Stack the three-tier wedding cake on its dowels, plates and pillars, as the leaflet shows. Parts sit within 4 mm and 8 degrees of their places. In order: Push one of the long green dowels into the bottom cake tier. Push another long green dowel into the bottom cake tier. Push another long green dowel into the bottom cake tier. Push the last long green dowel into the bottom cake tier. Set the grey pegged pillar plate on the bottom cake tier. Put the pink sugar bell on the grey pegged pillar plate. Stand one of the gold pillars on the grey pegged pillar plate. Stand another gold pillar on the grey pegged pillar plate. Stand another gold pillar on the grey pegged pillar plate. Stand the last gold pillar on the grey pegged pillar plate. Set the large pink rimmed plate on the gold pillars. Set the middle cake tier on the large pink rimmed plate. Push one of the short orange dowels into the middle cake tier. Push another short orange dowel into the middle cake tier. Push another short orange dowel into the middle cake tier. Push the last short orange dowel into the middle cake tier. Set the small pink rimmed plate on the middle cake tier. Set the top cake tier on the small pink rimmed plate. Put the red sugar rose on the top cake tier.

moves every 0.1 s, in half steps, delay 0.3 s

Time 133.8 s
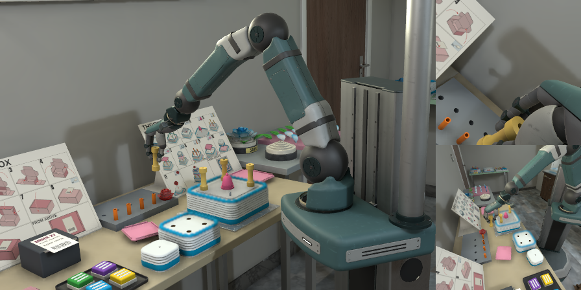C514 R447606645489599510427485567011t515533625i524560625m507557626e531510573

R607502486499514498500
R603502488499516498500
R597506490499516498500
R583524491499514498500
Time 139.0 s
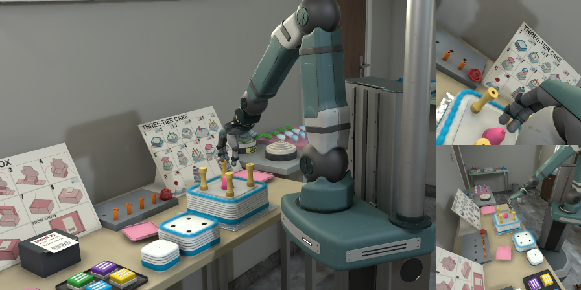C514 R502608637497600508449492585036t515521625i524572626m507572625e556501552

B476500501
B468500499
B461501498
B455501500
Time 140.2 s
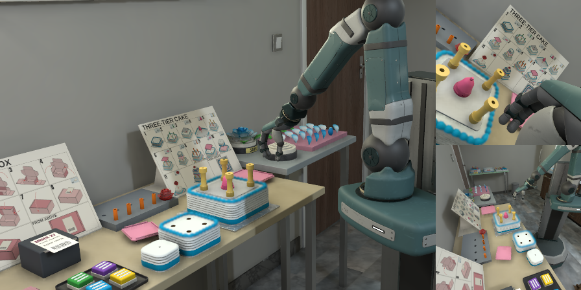C514 R540608646496600507442492581036t515521625i524572626m507572625e600501566

B432501519
B434500519
B437500518
B441500516
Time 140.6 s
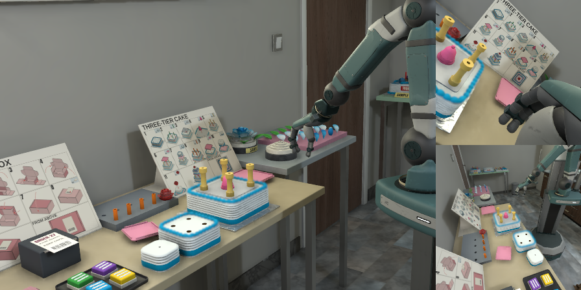C514 R568608656496600507438492578036t515521625i524572626m507572625e635501580

B447500514
B453500513
B459500511
B466501510
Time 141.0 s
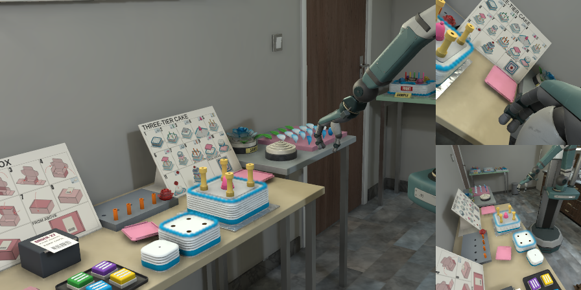C514 R589608663496600507434492575036t515521625i524572626m507572625e659501590

B473501508
B481501507
B489501505
hold
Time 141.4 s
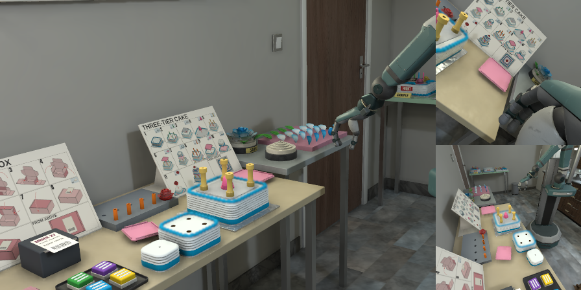C514 R602608669495600507433492573036t515521625i524572626m507572625e673501597

hold
hold
hold
hold
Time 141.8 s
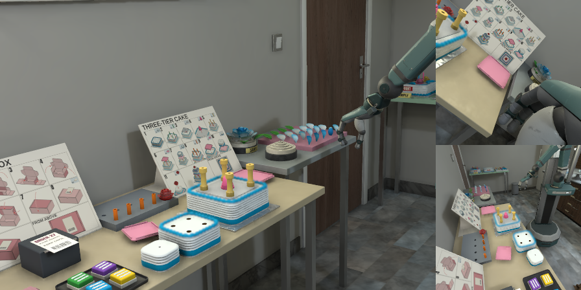C514 R605608670495600507431492572036t515521625i524572626m507572625e675501598

hold
hold
hold
R481500515t500498500i500502500m500502500 B500500500
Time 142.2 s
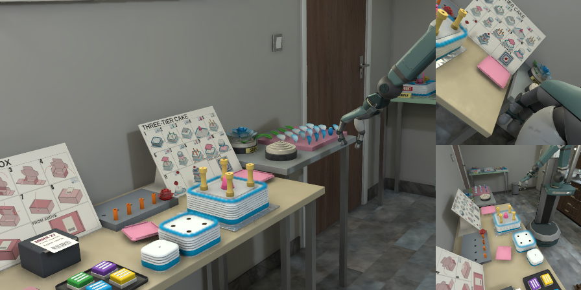C514 R605608670495600507432492572036t515521625i524572626m507572625e675501598

R457500532499498498500
R436502548498496496500
R422500557499496498500
R418500561499496498500
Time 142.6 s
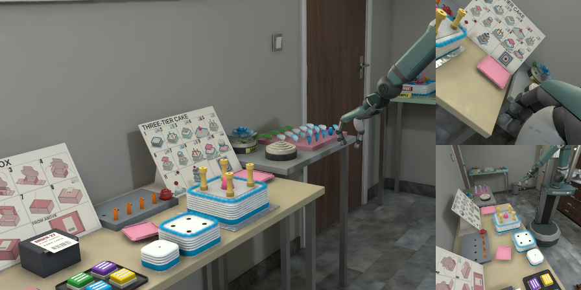C514 R603608671495600507432492572037t515521625i524573626m507572625e674501600

R416500562499496498500
R414500562499496498500
R414498562499496498500
R416498562499496498500
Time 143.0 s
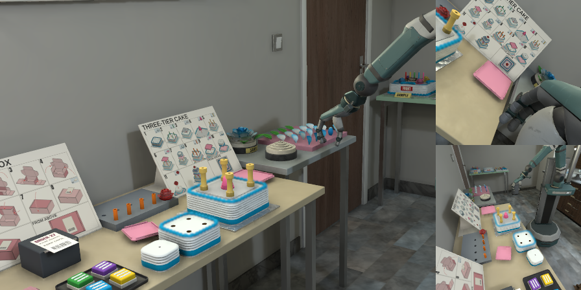C514 R588609683497600505429495570040t515520625i524574626m507574625e662505612

R417500563
R417506563499498498500
R418516561499498498500
R420534557499498498500
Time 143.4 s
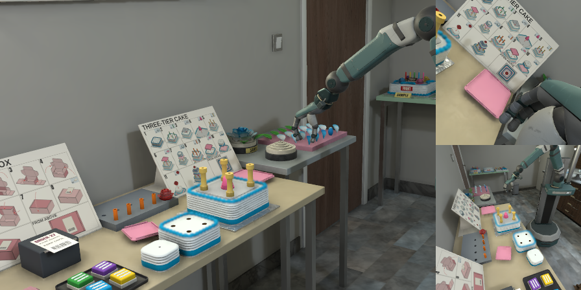C514 R569608697500600503427498568040t515520625i524574626m507574625e648513625

R429550551500498500500
R441570544
R454584534
R469592523
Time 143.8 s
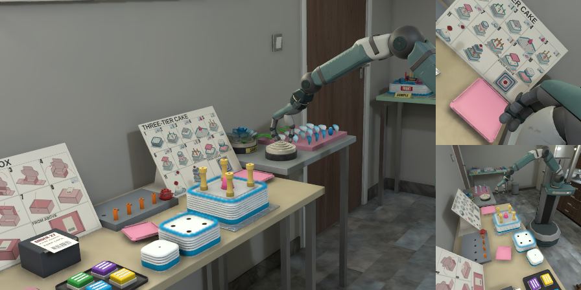C514 R551612710502600501425500567040t515520625i524574626m507574625e634527637

R481592515
R489572509
R494548505
R496524502
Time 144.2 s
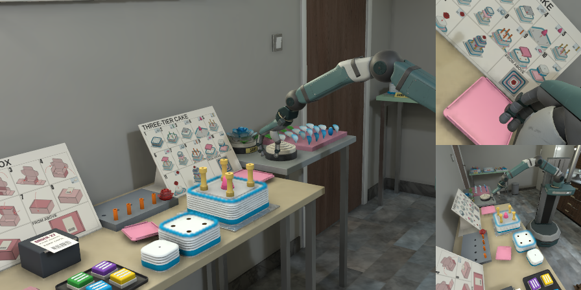C514 R541630718502600501425501566040t515520625i524574626m507574625e624544645

R500508500500500500500
hold
hold
R497514497
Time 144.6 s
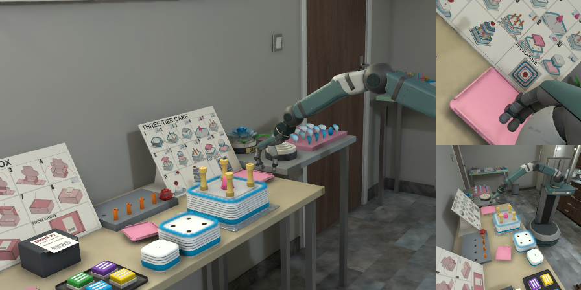C514 R539642719501600501425500566040t515520625i524574626m507574625e621552648

R494530496
R494536496
R497532497
R498526496
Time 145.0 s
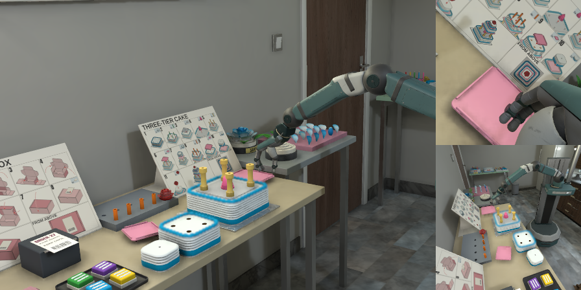C514 R538644719501600501425500566040t515520625i524574626m507574625e621553648

R499522498
hold
hold
R500500500
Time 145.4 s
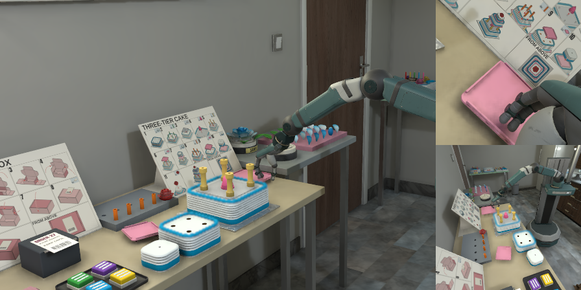C514 R538650718501600501425500566040t515520625i524574626m507574625e619557648

hold
R502500499
R508500494
R516500486
R527500477
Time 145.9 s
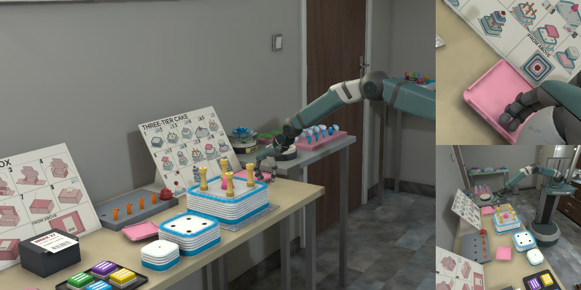C514 R538652718501600501425500566040t515520625i524574626m507574625e619558649

R538500468
R546498462
R551498458501498497500
R553500457
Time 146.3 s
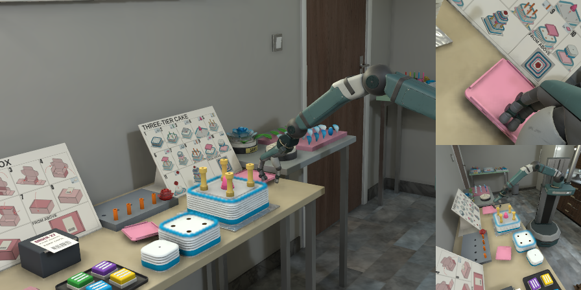C514 R543652713501600501425500566040t515520625i524575626m507574625e621550647

R553500457
R552500455499498498500
R552500455501498497500
R553500457
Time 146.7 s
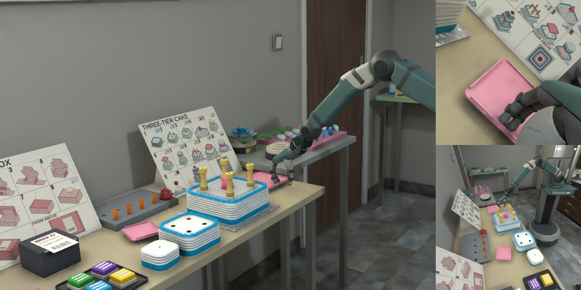C514 R554651705501600502424500565040t515520625i524575626m507574625e625542644

R553500457
R553500457501498497500
R551500458
R545500463
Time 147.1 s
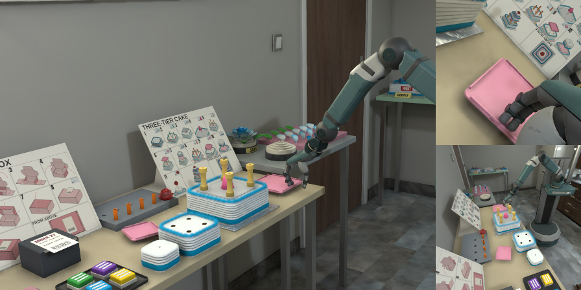C514 R565651696502600503424500565040t515520625i524575626m507574625e630533640

R536502468
R530502474
R527500477
R528500479
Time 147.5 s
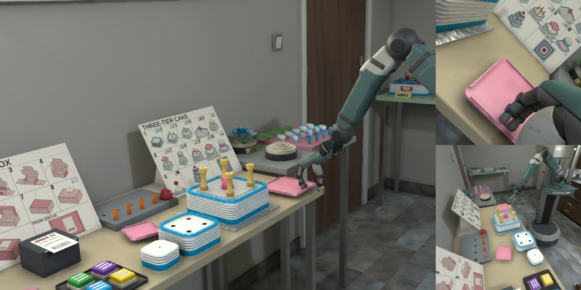C514 R577651686503600504423500564040t515520625i524575626m507574625e635525635

R528500479
R524500480
R522500481
R513500490500500500500
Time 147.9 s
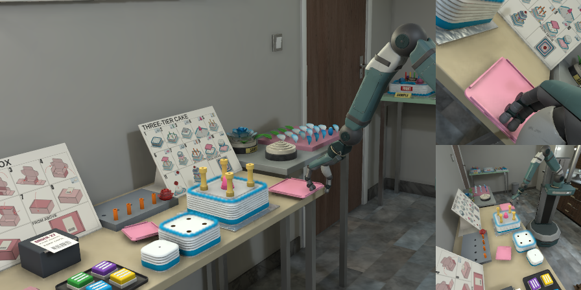C514 R582651682503600504423500564040t515520625i524575626m507574625e637523634

hold
hold
hold
R496484502497506503500
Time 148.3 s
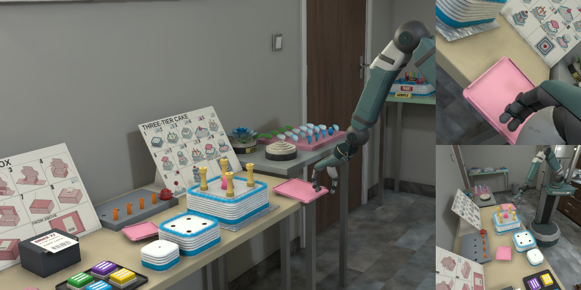C514 R586651679503600504423500564040t515520625i524575626m507574625e639521632

R493468503492516508500
R498468501486526513500
R503474497481534517500t500505500i500495500m500495500
R504486494478542521500t500505499i500497499m500498499
R505494491476548524500t500504500i500495500m500496500
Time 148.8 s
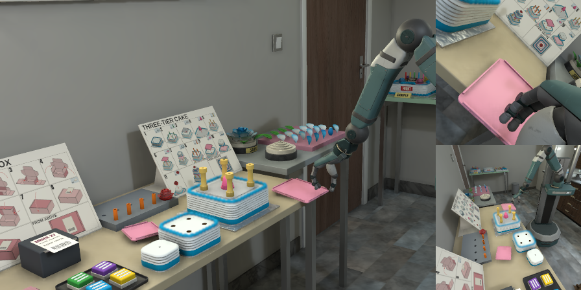C514 R585647679499600500429500570040t515520625i524575626m507574625e641518630

R507498490475550527500t500503500i500498500m500499500
R509498491475552527500t500501500m500498500
R509498491473552527500t500503500i500499500
R509500490473550527500t500499500m500499500
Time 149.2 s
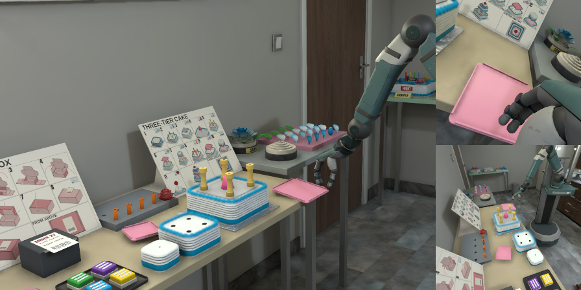C514 R585644677480597486455504589032t515524624i524570625m507571625e643517629

R509500490473550527500t500499500
R509498491473550527500
R509498491473550527500
R509500491473550527500
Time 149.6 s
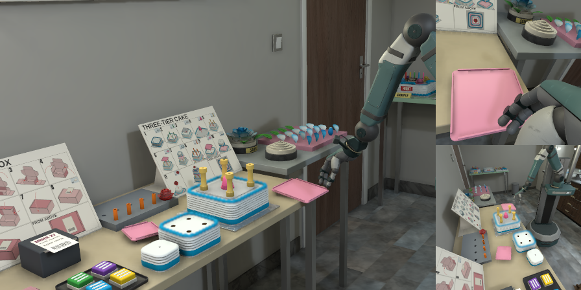C514 R586644675457588480486515598029t515526624i524569625m507570625e644516629

R509500491473550527500
R510502493474550529500
R508504494472550530500
R506506495471550528500
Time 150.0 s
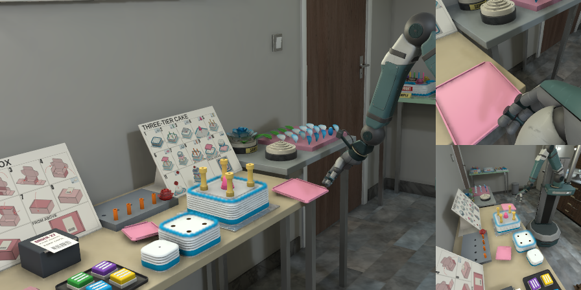C514 R587643673432572485518536592030t515524624i524569625m507569625e644516628

R507514497471548528500
R505518498472548530500
R502524499472548530500
R501526502472548530500
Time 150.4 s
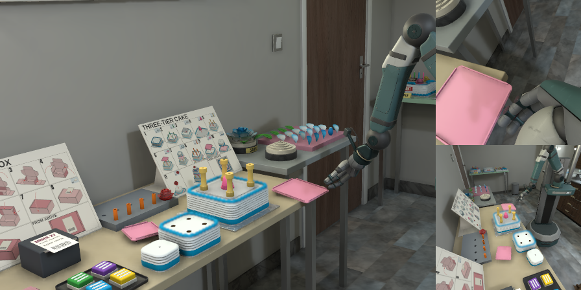C514 R588643672415553501538560570030t515524624i524569625m507569625e643516628

R502526504469548529500
R502526504469548529500
R501522502472546530500
R499520503473544527500
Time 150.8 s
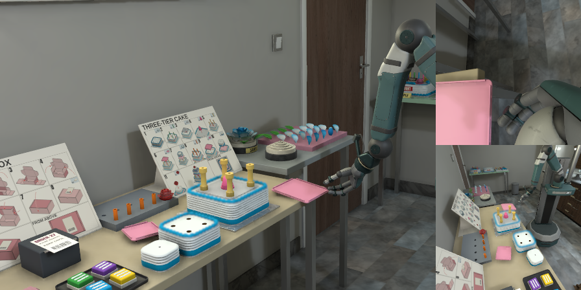C514 R588647673410536524542582539030t515524624i524569625m507569625e638521631

R496524506480534524500
R491524510490522517500
R494516507495510509500
hold
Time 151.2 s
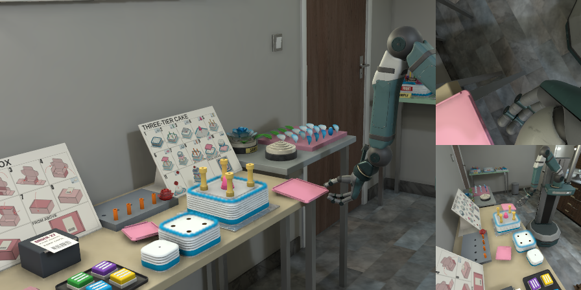C514 R588652675417523551529596503030t515524624i524569625m507569625e632527635

hold
R496508502504500505500
R492514506506500508500
R490516507508500508500
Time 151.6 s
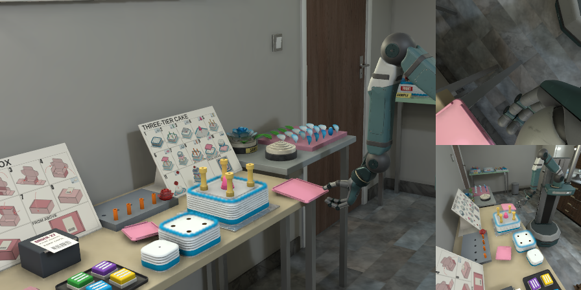C514 R588655676419520556523597498030t515524624i524569625m507569625e630529636

R492516506508500508500
R488514508508500508500
R485512511505500506500
R484506514503500503500
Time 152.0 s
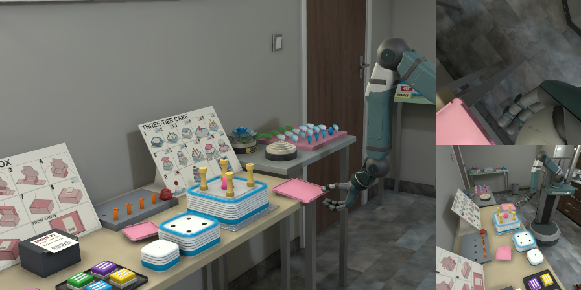C514 R586657677419514556519598502030t515524624i524569625m507569625e628534638

R482500514
R481498515
R481496515t500505500i500495500m500495500
R490498511
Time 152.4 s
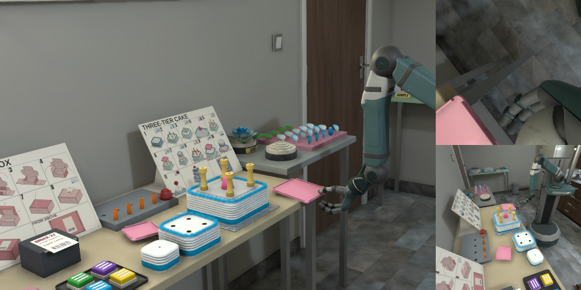C514 R583659680418508556514599506030t515524624i524569625m507569625e625539641

R496498506i500495500m500495500
R498500501t500504500i500495500m500495500
Rt500504500i500495500m500495500
R500500500i500495500m500495500
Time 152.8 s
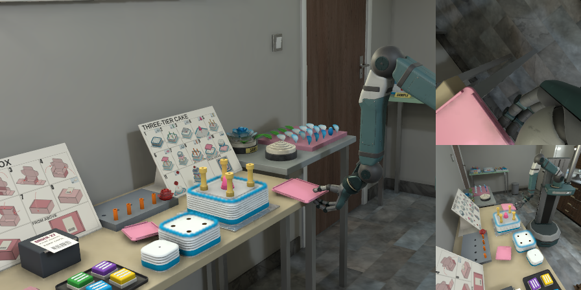C514 R580659682418508556514599506024t515527624i524566625m507566625e625539641

Rt500504500i500495500m500495500
Rt500504500i500495500m500495500
Rt500504500i500494500m500495500
Rt499504500i500499500m500495500
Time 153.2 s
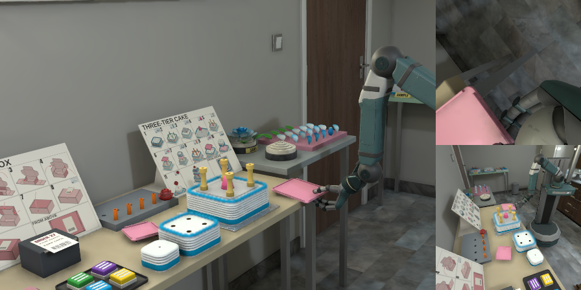C514 R579659683418508556514599506013t516532624i524559625m507560625e625539641

Rt499504500m500495500
Rm500496500
Rt501505498i499494498m499498498
R500498500t501510496i498491498m499495497
